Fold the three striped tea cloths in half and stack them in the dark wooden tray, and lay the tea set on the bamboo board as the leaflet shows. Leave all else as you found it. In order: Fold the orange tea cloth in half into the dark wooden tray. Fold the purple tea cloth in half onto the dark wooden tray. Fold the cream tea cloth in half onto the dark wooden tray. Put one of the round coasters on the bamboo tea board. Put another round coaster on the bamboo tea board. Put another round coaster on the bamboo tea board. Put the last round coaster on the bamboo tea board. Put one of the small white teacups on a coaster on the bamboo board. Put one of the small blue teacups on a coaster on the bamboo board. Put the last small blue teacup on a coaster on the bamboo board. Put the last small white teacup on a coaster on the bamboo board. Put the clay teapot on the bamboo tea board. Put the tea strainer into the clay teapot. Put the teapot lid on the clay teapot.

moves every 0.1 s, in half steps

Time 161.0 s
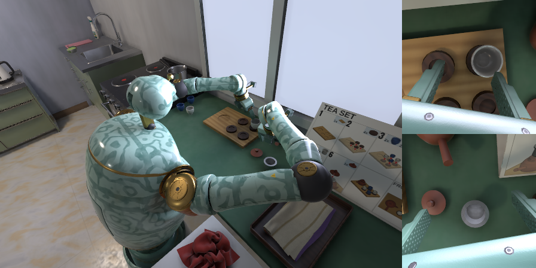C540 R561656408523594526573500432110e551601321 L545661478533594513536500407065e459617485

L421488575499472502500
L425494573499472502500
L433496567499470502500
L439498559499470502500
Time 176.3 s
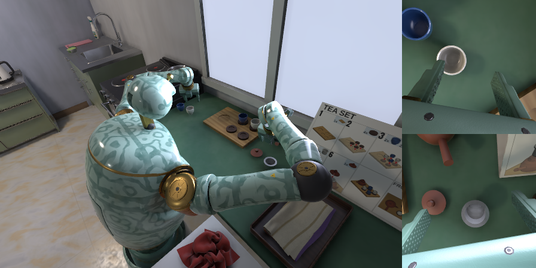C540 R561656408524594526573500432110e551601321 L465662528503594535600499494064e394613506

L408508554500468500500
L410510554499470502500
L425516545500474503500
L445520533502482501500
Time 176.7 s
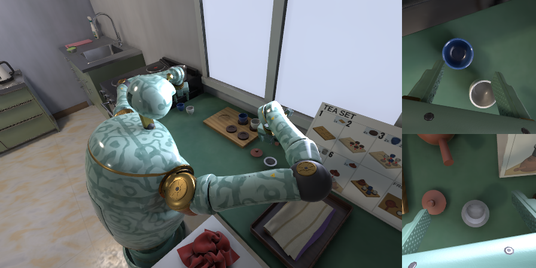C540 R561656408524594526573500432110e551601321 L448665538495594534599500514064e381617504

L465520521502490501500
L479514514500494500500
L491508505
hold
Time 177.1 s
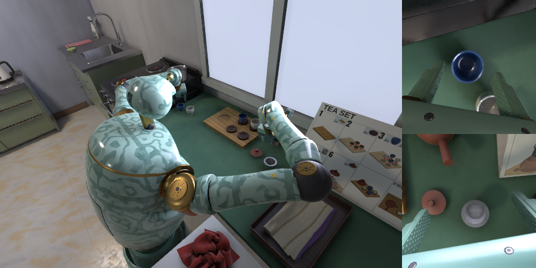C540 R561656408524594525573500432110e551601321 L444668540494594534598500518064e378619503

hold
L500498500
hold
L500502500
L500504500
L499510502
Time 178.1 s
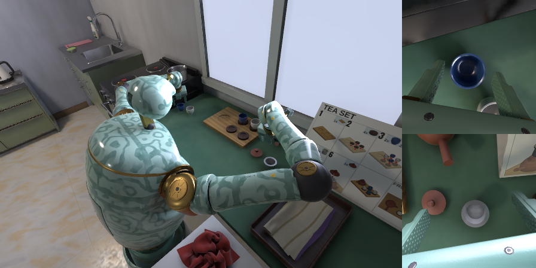C540 R561656408524594525573500432110e551601321 L443673541494594534598500518064e378620503

L499522504
L499520504
L497518503
L497512503
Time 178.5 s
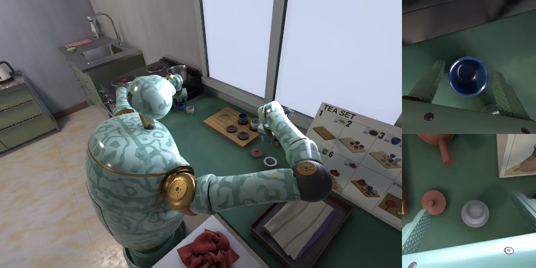C540 R561656408524594525573500432110e551601321 L443677542494594534598500518064e378621503

L499508502
hold
hold
L498498499500498500494
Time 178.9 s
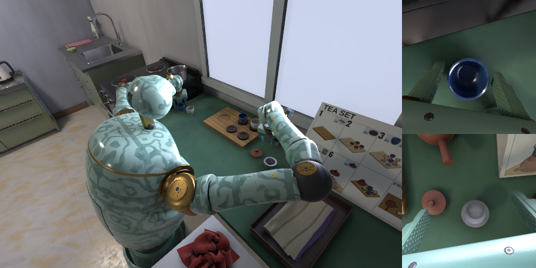C540 R561656408524594525573500432110e551601321 L443678543494594534598500518064e378621503

hold
L500498500500500500500
hold
hold
L498498499500500500493
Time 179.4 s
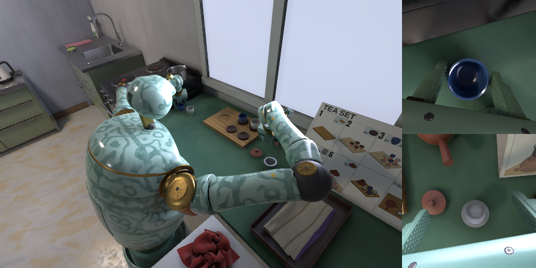C540 R561656408524594525573500432110e551601321 L443678543493594534598500519058e378621503

hold
hold
L498500499500500500493
hold
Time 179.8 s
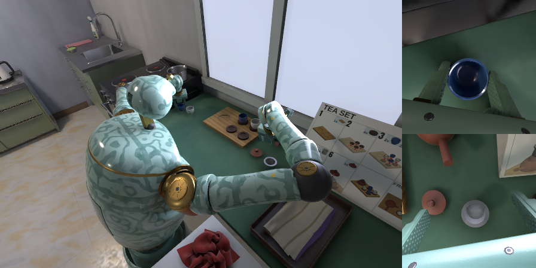C540 R561656408524594525573500432110e551601321 L443678543493594534598500519049e378621503

hold
hold
L500490500500500500494
L498480499
L500462497
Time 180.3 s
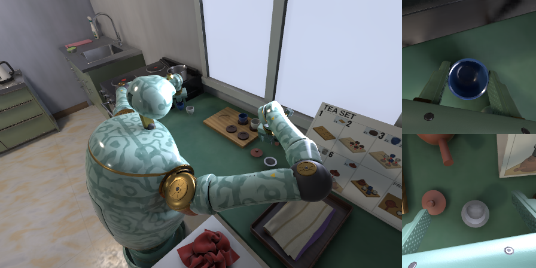C540 R561656408524594525573500432110e551601321 L443676543493594534598500519049e378621503

L502450494500502500500
L514440483500508500500e504478501
L529440467500514500500
L545456451500520500500
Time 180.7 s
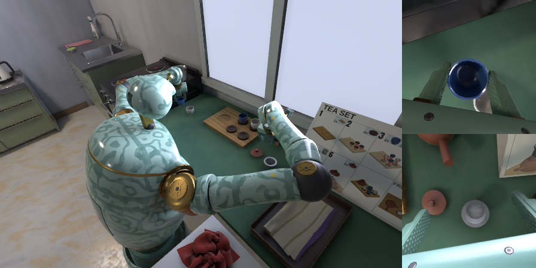C540 R561656408524594525573500432110e551601321 L447664538496594534599500511049e379617503

L553474440500526500500
L559488437500532500500
L559494437500534500500
L559498440500534500500
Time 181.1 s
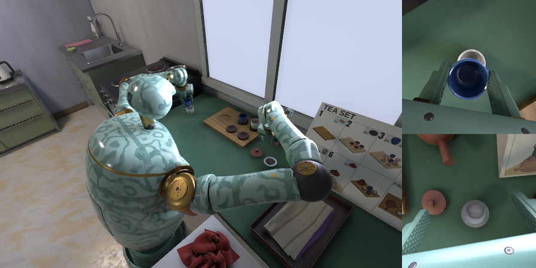C540 R561656408524594525573500432110e551601321 L460662525504594535599500488049e385615505

L559496440498534499500
L559496440498534499500
L560498438500534500500
L562498439500534500500
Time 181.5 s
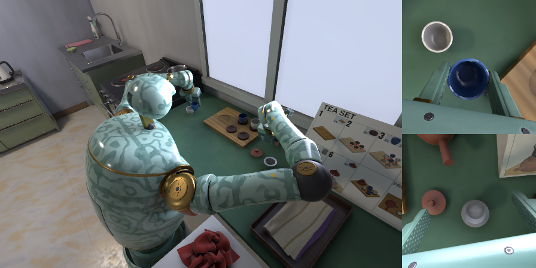C540 R561656408524594525573500432110e551601321 L473661513512594532593500464049e394613506

L563498438500534500500e552488503
L563498438500534500500e554484500
L563498438498534499500e558492498
L563498438498532499500e559496496
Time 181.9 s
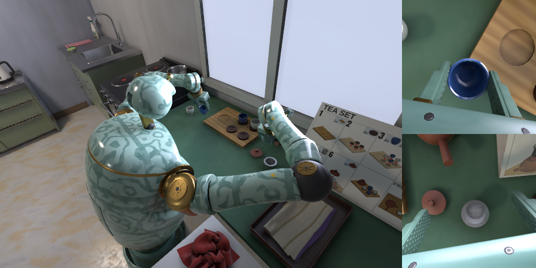C540 R561656408524594525573500432110e551601321 L487661500519594528582500442049e407611506

L564500436500532500500
L566498435501532498500
L564498433500530497500
L567498433498530499500
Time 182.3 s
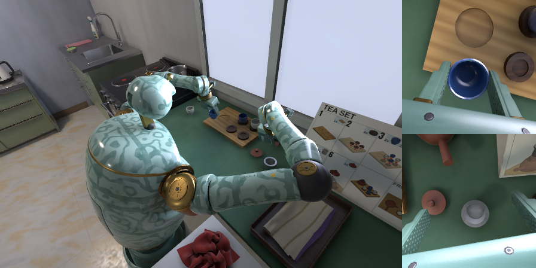C540 R561656408524594525573500432110e551601321 L501661486525594523566500425049e421610504

L568500434500530500500
L568500434500532500500
L568500432500532497500
L568500434500530497500
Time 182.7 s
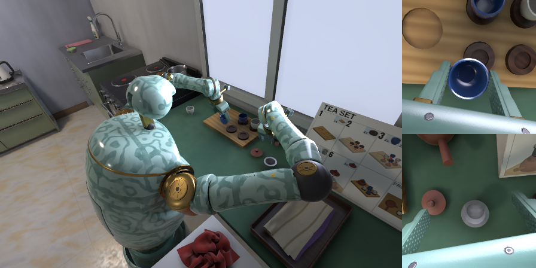C540 R561656408524594525573500432110e551601321 L516662472530594517548500412049e436611499

L569502437500530497500
L567504439498528499500
L564506446501524498500
L556510456501518498500
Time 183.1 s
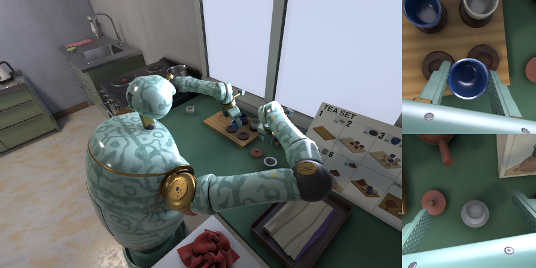C540 R561656408524594525573500432110e551601321 L531663460532594511530501405049e450614492

L546514465500512497500
L530512478498506499500
L517506488500504500500
L507502495
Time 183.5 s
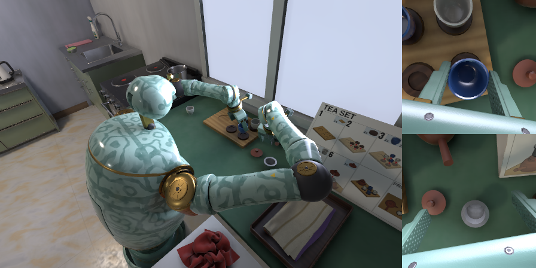C540 R561656408524594525573500432110e551601321 L537665456532594509525500403049e457616487

hold
hold
hold
L500502500
L500504500
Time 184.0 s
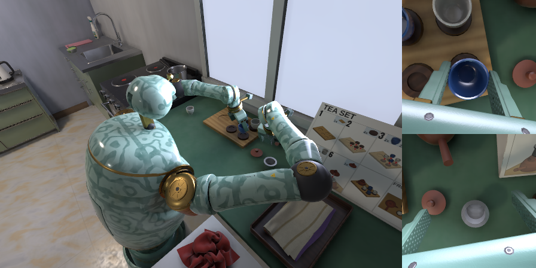C540 R561656408524594525573500432110e551601321 L537666456533594509525500403049e457617487

L500508500
L499512502
L499514502
L500514500
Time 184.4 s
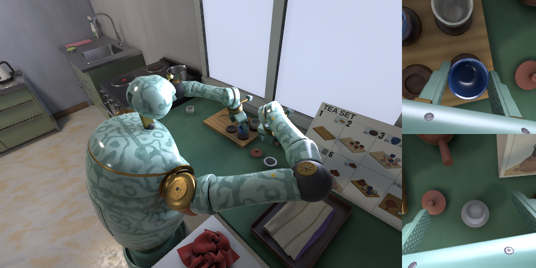C540 R561656408524594525573500432110e551601321 L537669456533594509525500403049e457618487

L498510499
L498506499
hold
hold
